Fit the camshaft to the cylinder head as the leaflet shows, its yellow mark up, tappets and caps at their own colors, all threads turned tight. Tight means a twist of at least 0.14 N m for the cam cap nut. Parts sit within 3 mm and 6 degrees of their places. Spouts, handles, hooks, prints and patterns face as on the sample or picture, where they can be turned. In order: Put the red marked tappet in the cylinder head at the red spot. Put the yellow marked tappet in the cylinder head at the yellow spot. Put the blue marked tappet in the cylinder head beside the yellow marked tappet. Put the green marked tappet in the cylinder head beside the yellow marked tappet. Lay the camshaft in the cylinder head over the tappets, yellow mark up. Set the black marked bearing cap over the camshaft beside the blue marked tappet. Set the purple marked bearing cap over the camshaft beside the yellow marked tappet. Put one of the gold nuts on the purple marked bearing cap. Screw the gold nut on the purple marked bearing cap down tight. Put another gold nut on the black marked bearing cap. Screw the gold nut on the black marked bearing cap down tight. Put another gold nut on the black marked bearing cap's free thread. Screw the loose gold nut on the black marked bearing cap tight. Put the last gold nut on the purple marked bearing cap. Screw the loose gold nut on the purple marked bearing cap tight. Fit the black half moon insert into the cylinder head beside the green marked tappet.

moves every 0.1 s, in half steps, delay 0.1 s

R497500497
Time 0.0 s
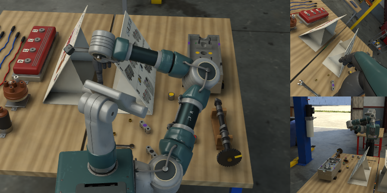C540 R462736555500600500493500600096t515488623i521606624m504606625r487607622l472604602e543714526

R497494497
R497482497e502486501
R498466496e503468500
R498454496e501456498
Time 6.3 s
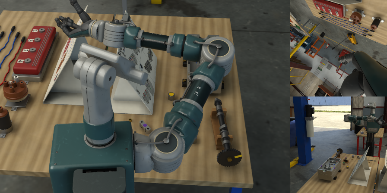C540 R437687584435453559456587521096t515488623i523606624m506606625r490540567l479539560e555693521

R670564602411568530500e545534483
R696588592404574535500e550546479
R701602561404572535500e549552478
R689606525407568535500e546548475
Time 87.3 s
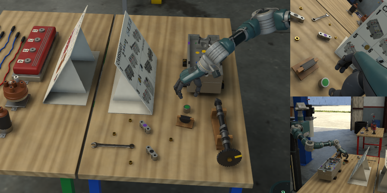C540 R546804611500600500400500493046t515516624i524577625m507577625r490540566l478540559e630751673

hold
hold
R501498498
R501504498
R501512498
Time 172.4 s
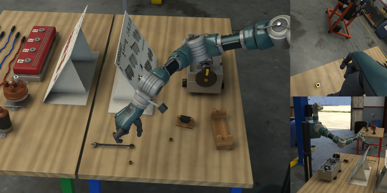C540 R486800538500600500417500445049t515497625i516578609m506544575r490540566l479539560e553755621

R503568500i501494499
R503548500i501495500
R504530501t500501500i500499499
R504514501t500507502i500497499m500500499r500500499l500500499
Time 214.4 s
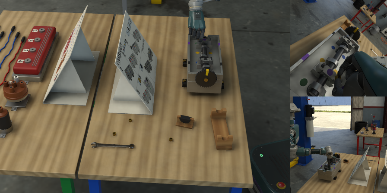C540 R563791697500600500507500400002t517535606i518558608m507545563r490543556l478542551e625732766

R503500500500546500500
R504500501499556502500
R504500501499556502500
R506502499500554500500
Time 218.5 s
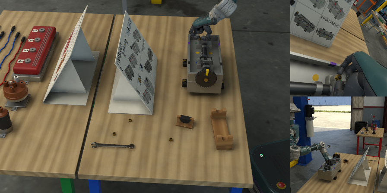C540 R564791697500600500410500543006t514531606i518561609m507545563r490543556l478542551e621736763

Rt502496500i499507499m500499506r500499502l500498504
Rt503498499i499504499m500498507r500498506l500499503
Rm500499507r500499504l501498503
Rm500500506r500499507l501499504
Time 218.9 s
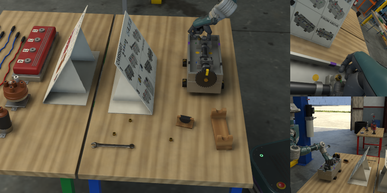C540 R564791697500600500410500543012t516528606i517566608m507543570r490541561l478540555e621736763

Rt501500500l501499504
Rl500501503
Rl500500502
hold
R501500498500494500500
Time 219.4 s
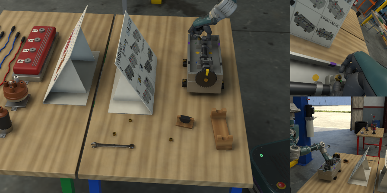C540 R564791697500600500410500543012t517528606i517566608m507543574r490541565l478539559e621736763

R501498498500466500500
R503498500498434499500
R503498500498410499500
R504498501500398500500
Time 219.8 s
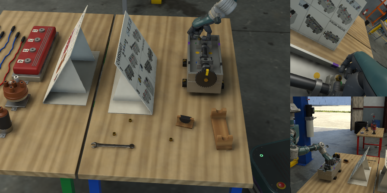C540 R563791697501600500401501513011t519529606i517566608m507543574r490541566l478539560e629731769

R506500499499402502500t498498501
R503498497496414502500
R500498497497422500500
R500498497499424502500
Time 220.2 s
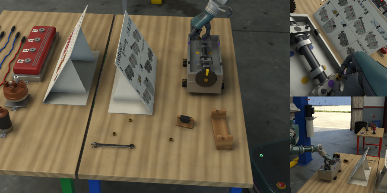C540 R564791697501600500414501449012t517528606i517566608m507543574r490541566l478539560e636727774

R500498497499426502500
R500498497499424502500e482500490
R501496496499420502500
R504496495500416500500
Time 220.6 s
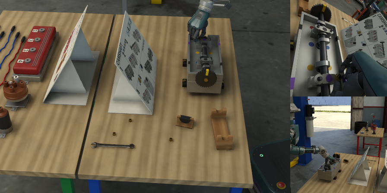C540 R563791697500600500453500412012t517528606i517566608m507543574r490541566l478539560e633727772

R504498495500408500500
R504498495500398500500
R504500495500398500500
R504500495500406500500
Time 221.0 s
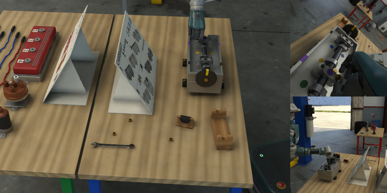C540 R563791697500600500520500402012t517528606i517566608m507543574r490541566l478539560e621733763

R504500498500430500500e453508454
R503500500500466500500
hold
hold
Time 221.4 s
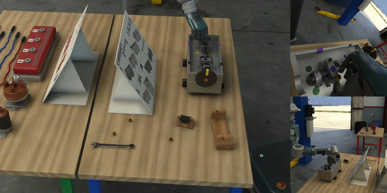C540 R563791696500600499557499418012t517528606i517566608m507543574r490541566l478539560e615734757

R503498500502500501500t500505500i500495500
hold
Ri500495500
Ri501495500
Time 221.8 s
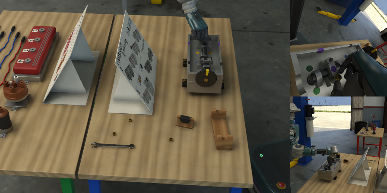C540 R563791696500600500557500418006t517532606i518562608m507543574r490541566l478539560e615734757

Rt500501500i501495500
Rt500501500i501495500
Rt500503500i500500499
Rt500502499i500496498
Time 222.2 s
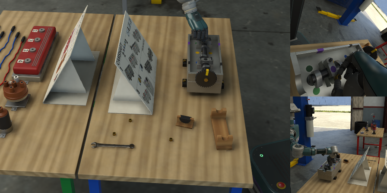C540 R563791696500600500557500418002t517534606i518559608m507543574r490541566l478539560e615734757

R503500500t501509495i502489494m500500498r500500498l501501498
Rt502515491i503483490m500500497r500500497
R503500500500510500500t502517490i504482488m500500497l501501497
R503500500500526500500t502518489i503481487m500500497r500500497
R503500500500538500500m500500497r500500497l500500498
R503500500500542500500m500500497l500500498
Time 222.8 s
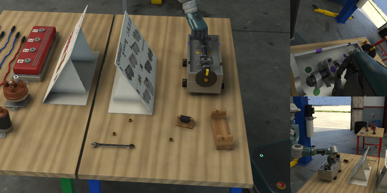C540 R564791696500600500546500411001t516534606i519558608m507544570r490541562l479540556e618733760

R503500500500540500500t504518489m500500497r500500497l500500498
R503500500500536500500
R500500500500532500500i503481487m500500497r500501497l500501498
R500500500500532500500
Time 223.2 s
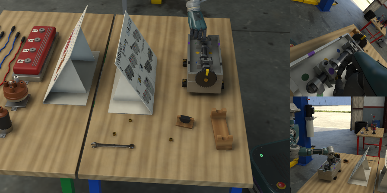C540 R564791696500600500521500402002t514534606i520558609m507544566r490541559l479540554e623732765

R500500500502530501500
R500500500502528501500t507519488m500501498r500501498l500501498
R500502500500520500500
hold
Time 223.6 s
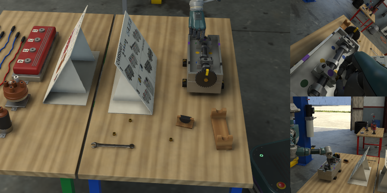C540 R564791697500600500501500400002t513534606i519558609m507544564r490542557l478541552e626731767

hold
Rt507515492i502485491r499501500
Rt503505498i501494498r500501500
Rt500499500i500501500r500499500
Rt499498500r500499500
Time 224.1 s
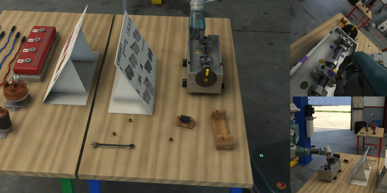C540 R564791697500600500499500400002t513534606i520558609m507545563r490543556l478542551e626731768

Rt499497500i499503500
Rt499497501i499503500
Rt501494501i499507500m500500502r500500501l500499501
Rt503496500i499508499m500499506r500499504
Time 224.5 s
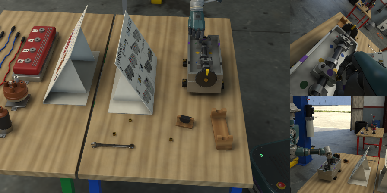C540 R563792697500600500499500400007t512531607i519561609m507545563r490542556l478542551e626731768

Rt504498499i499504499l501498505
Rm500500506r500499507l501499504
Rt502500500m499500506l501498504
Rr500500504l500499504
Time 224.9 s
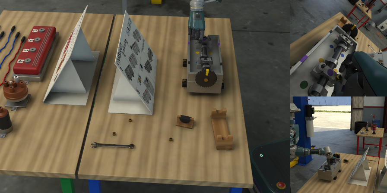C540 R563792697500600500499500400013t516528606i518567608m507544570r490540562l479540555e626731768

Rt501500500r500500502
Rm500500501r500500502
Rl500501501
R503496497
R503490497
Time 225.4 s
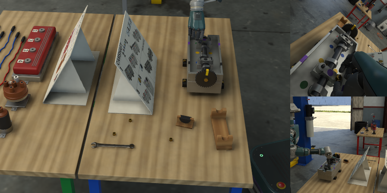C540 R563791697500600500499500400012t517528606i518567608m506543574r490540566l478539559e626731768

R504480498
R503464500
R503454500
R504460498
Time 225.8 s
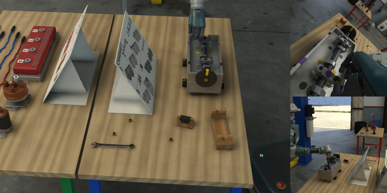C540 R563786697500600500499500400012t517528606i518567608m506543574r490540566l478539559e627729768

R504474498
R501486498
R501494498500502500500
hold
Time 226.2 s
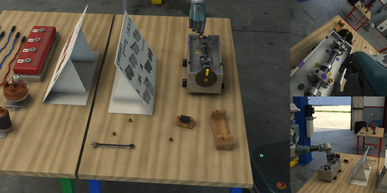C540 R563781697500600500499500400012t517528606i518567608m506543574r490540566l478539559e627729768

hold
hold
B504502503
B512505508
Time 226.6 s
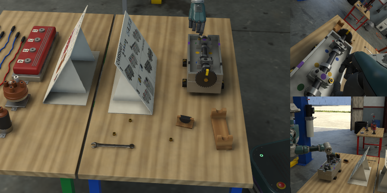C540 R563781696500600500498500400012t517528606i518567608m506543574r490540566l478539559e627729768

B521509514
B529513520
B536516525
B542518529
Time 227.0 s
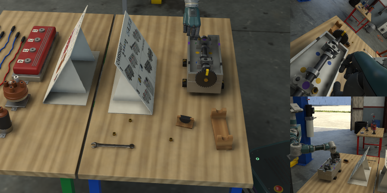C540 R552781681500600500504500400012t517528606i518567608m506543574r490540566l478539559e612729756

B546521532
B550523535
B552524537
B553524537
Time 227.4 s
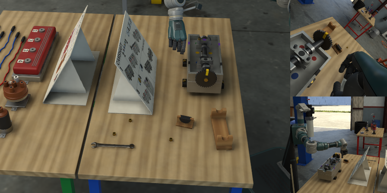C540 R534781651500600500514500401012t517528606i518567608m506543574r490540566l478539559e586729731

B553525537
B552524536
B549522535
B545520532
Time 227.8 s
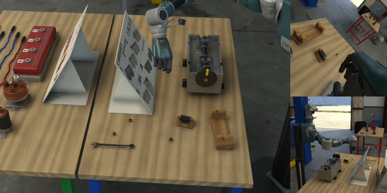C540 R518781616500600500524500403012t517528606i518567608m506543574r490540566l478539559e561729703

B540518528
B533515523
B526512518
B519508513
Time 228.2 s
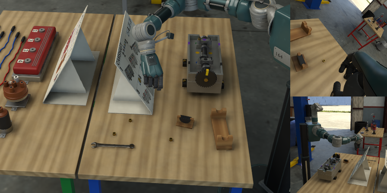C540 R510781593500600500531500405012t517528606i518567608m506543574r490540566l478539559e547728682

B511504507
hold
hold
hold
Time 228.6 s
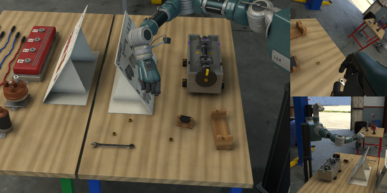C540 R509781589500600500532500405012t517528606i518567608m506543574r490540566l478539559e544728679

hold
hold
hold
hold
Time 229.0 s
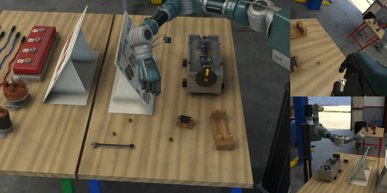C540 R509781589500600500532500405012t517528606i518567608m506543574r490540566l478539559e544729678

hold
R500500500500506500500
R495504496500512500500
R488510493500524500500
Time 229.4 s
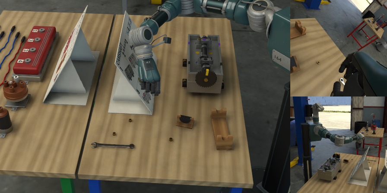C540 R508782589501600500528500404012t517528606i518567608m506543574r490540566l478539559e544729678

R479514491500536500500
R472518490500548500500
R468522489500556503500
R466522488500560503500
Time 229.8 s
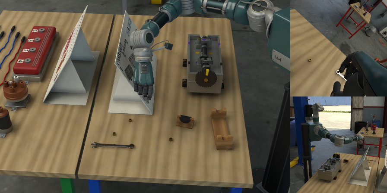C540 R502786587501600500496500400012t517528606i518567608m506543574r490540566l478539559e545729679

R466522488499562502500
R465522487499562502500
R465524487500562500500
R465524487500562500500
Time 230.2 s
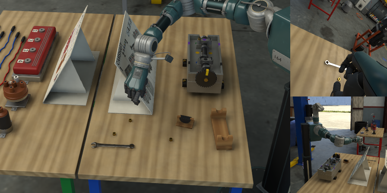C540 R494791584501600500453500412012t517528606i518567608m506543574r490540566l478539559e544730677

R463524488500562500500
R463524488500562503500e482516468
R463524488500562503500e479516460
R465522487500562503500
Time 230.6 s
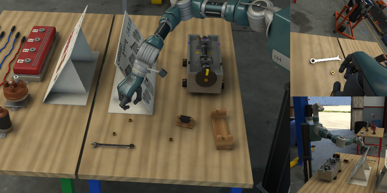C540 R485797582500600500420500441012t517528606i518567608m506543574r490540566l478539559e540734671

R465522487500562500500
R465522487500562500500
R462522487502562501500
R462522487500562503500
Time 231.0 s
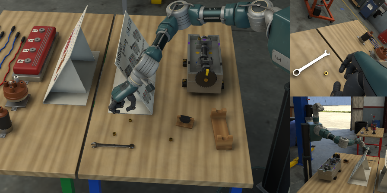C540 R477802579501600500402500482012t517528606i518567608m506543574r490540566l478539559e536739660

R466524488500560503500
R474536491500548500500
R482546493500534500500e493522448
R491542498502518501500
